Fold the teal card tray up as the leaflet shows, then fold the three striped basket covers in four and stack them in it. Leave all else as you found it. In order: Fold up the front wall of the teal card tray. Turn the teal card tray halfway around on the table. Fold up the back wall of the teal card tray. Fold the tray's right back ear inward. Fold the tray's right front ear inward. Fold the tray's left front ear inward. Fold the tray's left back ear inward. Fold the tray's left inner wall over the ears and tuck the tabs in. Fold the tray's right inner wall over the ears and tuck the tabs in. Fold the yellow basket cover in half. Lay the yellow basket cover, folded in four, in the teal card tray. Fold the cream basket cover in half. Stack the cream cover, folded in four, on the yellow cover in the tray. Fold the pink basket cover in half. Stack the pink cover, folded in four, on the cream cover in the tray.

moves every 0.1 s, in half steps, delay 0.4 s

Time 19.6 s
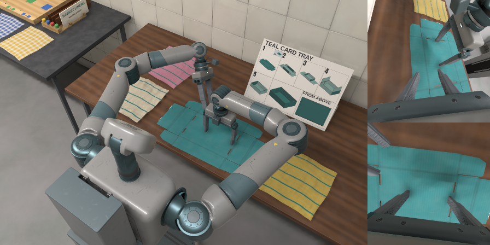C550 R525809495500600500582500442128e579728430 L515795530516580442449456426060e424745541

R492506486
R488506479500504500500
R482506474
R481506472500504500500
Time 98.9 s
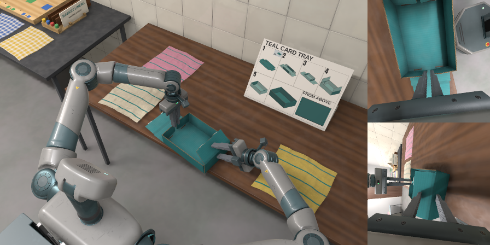C550 R519792464441558556542581460048e576747343 L476795505500600500431500428012e392715503

R495508503478500476500
R498506502488500488500
R498504502
hold
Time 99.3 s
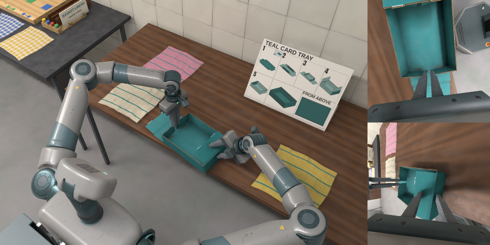C550 R518793465453576545555565447048e573732355 L476795505500600500431500428012e391715503

hold
R496508501488500488500
R496512501478500478497
R496516501469498468500
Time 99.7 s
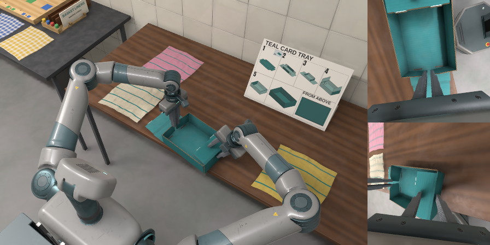C550 R517794465464586535562550440048e570725362 L475795505500600500431500428012e391715503

R496520501467498467495e449450588
R498522500469500468500e445454587
R500526498471500470494
R503530496473500472500
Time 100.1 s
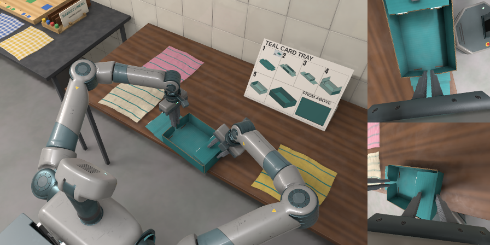C550 R517795465468590530565544438047e568722366 L475795505500600500431500428012e391715503

R503532494476500477490
R505532493483500483500
R503528493490498490490
R506522491495498495500
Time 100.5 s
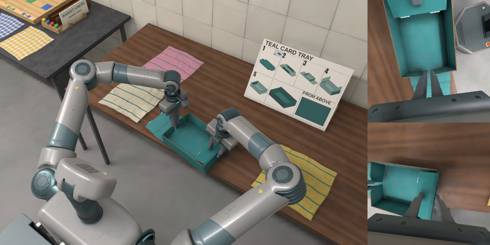C550 R518797465487598513571519432040e559713380 L475795505500600501431501428011e391715503

R503520493498498500490
R503516494498500500490
R501516494498500500490
hold
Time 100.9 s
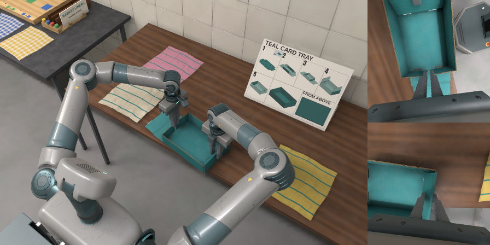C550 R519801464499600501572501431024e553711388 L475796505500600500431500428011e391715503

hold
R501510496
R501504496
R501500496
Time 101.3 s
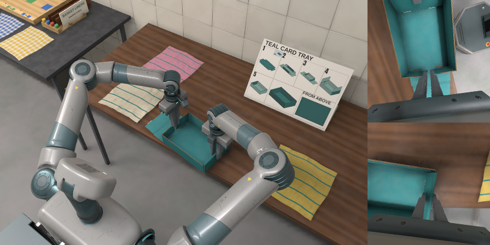C550 R519802464500600501572501431020e553711389 L475796505500600500431500428011e391715503

R501496494
R503496494
R503496493
hold
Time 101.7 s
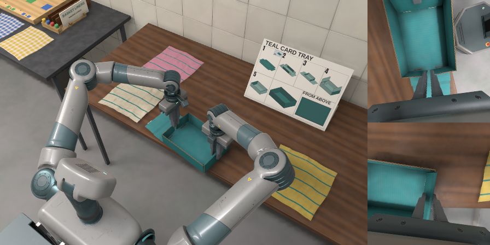C550 R519802464500600501572501431020e553711388 L475796505500600500431500428012e391715503

R503498493
hold
R503500494
hold
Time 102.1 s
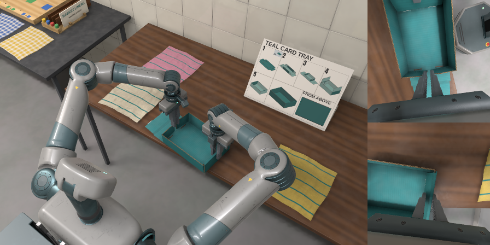C550 R519801464499600501572501431019e553711388 L475796505500600500431500428012e391715503

hold
R498502500498500500510
R493504503
R493512505
R493522505
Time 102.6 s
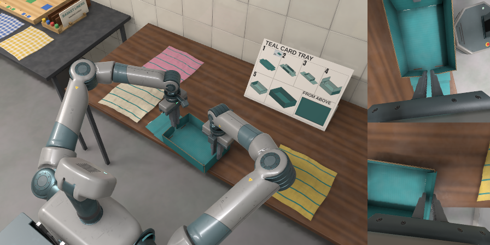C550 R520801463499600501572501431019e554711387 L475796505500600500431500428012e391715503

R498532502e495514515
R498534500
R498526500
R498514500500498500495
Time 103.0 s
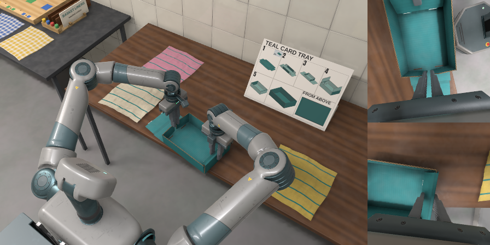C550 R519802464499600500572501431029e553711388 L475796505500600500431500428012e391715503

R503504496
R505502493500498500490
R508500491500500500490
R510498490498500500490
